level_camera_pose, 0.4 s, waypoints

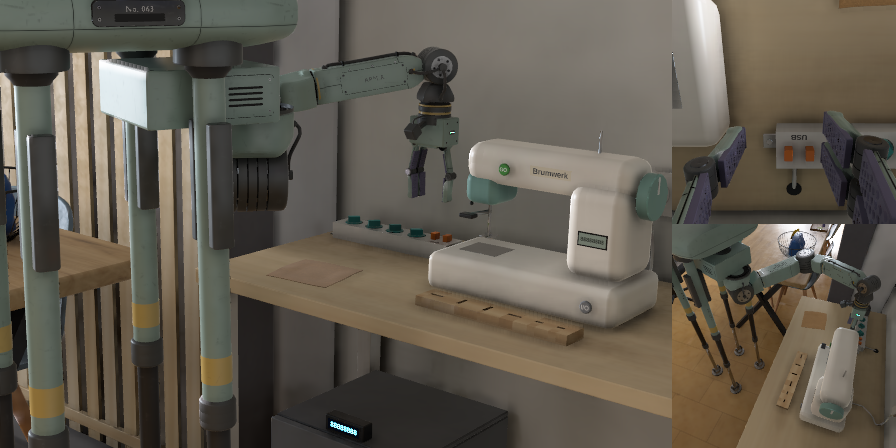R 195 436 2087, 0 100 0, -76 0 65, 60. Base. Camera 589, 0 24 97, 100 -1 0
R549609772500600500424500565060 B500500500

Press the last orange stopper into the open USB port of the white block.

done
